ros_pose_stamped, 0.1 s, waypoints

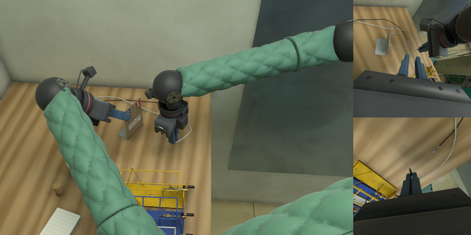R 676 335 86, -2 -4 -100, 46 -89 3, 4. L 743 458 192, -6 -74 -67, -91 -23 33, 16. Camera 99 686 891, 58 -37 -73, -53 -85 1
right_pose: {position: {x: 0.6761, y: 0.3353, z: 0.0861}, orientation: {x: 0.971, y: 0.237, z: -0.013, w: 0.017}}
right_gripper: {position: 0.0036}
left_pose: {position: {x: 0.7433, y: 0.4575, z: 0.1922}, orientation: {x: 0.759, y: -0.510, z: 0.199, w: 0.353}}
left_gripper: {position: 0.0162}

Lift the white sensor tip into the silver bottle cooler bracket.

right_pose: {position: {x: 0.6900, y: 0.3384, z: 0.0911}, orientation: {x: 0.939, y: 0.342, z: 0.020, w: 0.027}}
right_gripper: {position: 0.0000}
left_pose: {position: {x: 0.7433, y: 0.4574, z: 0.1923}, orientation: {x: 0.758, y: -0.508, z: 0.202, w: 0.356}}
